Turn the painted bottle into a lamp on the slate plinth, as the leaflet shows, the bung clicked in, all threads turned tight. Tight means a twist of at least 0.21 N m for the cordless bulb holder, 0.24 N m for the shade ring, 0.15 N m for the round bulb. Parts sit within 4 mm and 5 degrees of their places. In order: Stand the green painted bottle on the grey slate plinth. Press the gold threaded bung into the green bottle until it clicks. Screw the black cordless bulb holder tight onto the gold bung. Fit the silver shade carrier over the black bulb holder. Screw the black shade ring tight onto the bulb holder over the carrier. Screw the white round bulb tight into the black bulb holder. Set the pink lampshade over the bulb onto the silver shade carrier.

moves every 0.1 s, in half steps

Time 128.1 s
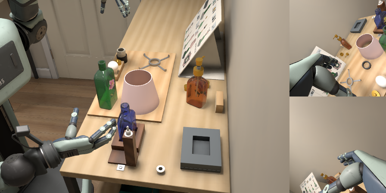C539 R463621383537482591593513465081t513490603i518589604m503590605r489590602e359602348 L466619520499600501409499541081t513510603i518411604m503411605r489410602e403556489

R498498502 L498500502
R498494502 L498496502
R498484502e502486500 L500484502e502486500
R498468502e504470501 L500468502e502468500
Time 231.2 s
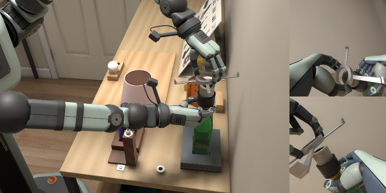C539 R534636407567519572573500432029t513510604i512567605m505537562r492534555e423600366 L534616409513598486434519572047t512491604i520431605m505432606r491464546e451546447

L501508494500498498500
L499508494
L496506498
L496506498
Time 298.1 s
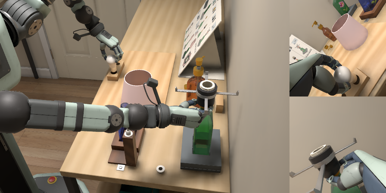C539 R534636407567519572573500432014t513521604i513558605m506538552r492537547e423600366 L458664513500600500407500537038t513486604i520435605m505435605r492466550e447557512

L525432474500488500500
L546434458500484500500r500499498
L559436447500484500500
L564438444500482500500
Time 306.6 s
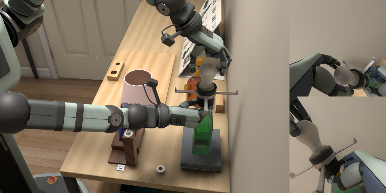C539 R534636407566519572574500432014t512521604i513558605m506538552r492537547e423600366 L534610408500600503400500507058t513496604i520426605m505426605r492467555e442545434

Rt504528489i505469487m500501499r500500499 L498502498498392500500
Rt502521493i503477492 L498500498498392498500
Rt502524492i504474491 L496500498498398498500
Rt503528489i505470487m500500501 L494502497496414500500
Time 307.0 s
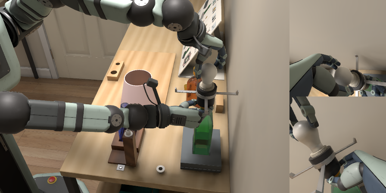C539 R534636407567519572574500432015t512520604i512558605m506539551r492537546e423600366 L535610408500600501418500443058t513496604i520426605m505426605r492467555e444557423

Rt504533486i506467484 L494502499498438500500
Rt504536483i506463481r500500501 L494500501500470500500
Rt504539480i506461477 L494500501500492500500
Rt505540479i507460477
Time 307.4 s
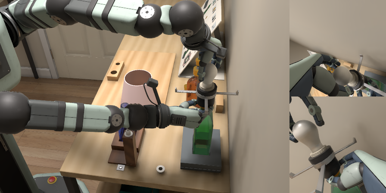C539 R534636407567519572573500432015t512521604i513558605m506538552r492537547e423600366 L535610407500600500438500422058t513496604i520426605m505426605r492467555e449567421

Rt505539480i507461478
Rt504532486i506466484r500500499
Rt503525491i504473489m500500499
Rt502520494i503479493 L496500504
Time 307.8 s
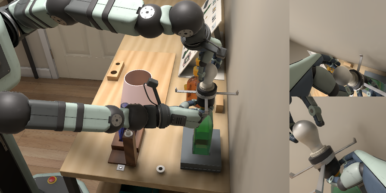C539 R534636407567519572573500432015t513520604i514558605m506538552r492537546e423600366 L535611407500600500437500422058t513496604i520426605m505426605r492467555e449567421

Rt502523492i503476491
Rt501521494i502478493
Rt502520494i503479493m500500501
Rr500500501
Rt502524492i502476491 Lt499499500m500501500
Rt502521493i502478492 Lt499495500i500504500m500504500
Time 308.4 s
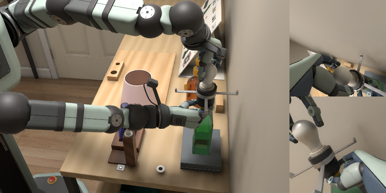C539 R534636407567519572573500432016t513520604i513558605m506538552r492537547e423600366 L535611407500600500437500422058t513496604i520426605m505426605r492467555e449567421

Rt502520494i503479493 L494498501500502500500t500492500i500507500m500508500
Rt503525492i505475491 Lt500489500i500510500m500510500
Rt502521493i503478492 L494498499500502498500t500489500i500511500m500511500
Rt501523493i500476491 L494496501500504498500t500489500i500511500m500505500
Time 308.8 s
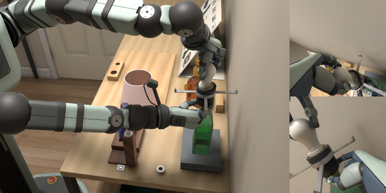C539 R534637407566520572574501432016t515520604i520558606m506538552r492537547e423600366 L535611407500600500437500423039t513487605i520436606m505434606r492467555e449566421

Rt500527490i498473488 L494496499500504500500t500496500i500501500m500503499
Rt502531488i501469486 L494496501500520500500t501486497i499504498m500508497r500499498
Rt504533486i503467484 L496498502500542500500t501482496i499506498m500510497r500500497
Rt505531488i506470487 L496496502500570500500t500481495i499508498m500510497
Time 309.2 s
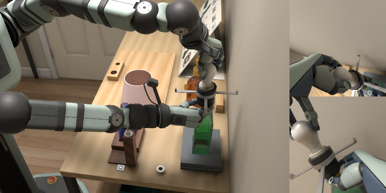C539 R534636407567519572574500432015t512520604i513557605m506538552r492537547e423600366 L535611407500600500425500434037t514485605i520437605m505435605r492466553e445560422

Rt505535484i506467483 L496496502500592498500t499480495i499509499m500511497r500500498
Rt505532487i505469486 L496496502500606498500t499477494i499511498m500513496r500500498e482436546
Rt505535484i506466483 L496496500500610500500r500500498
Rt505532487i505469486 L496496500500608500500r500500498
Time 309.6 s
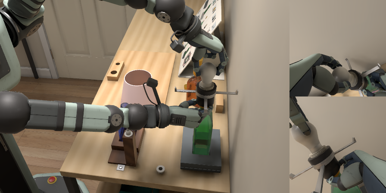C539 R534636407567519572573500432015t512520604i513557605m506538552r492537547e423600366 L534611407499600501400499500036t514485604i520437605m505435605r492466551e441546431

Rt503524492i503476491m500500499r500500499 L498496500498608500500r500500498
Rt503520494i503481494 L498494500498610500500
Rt503523492i504478492 L496494500500610498500r500499498
Rt503526491i504475490m500500501 L496494500500598498500
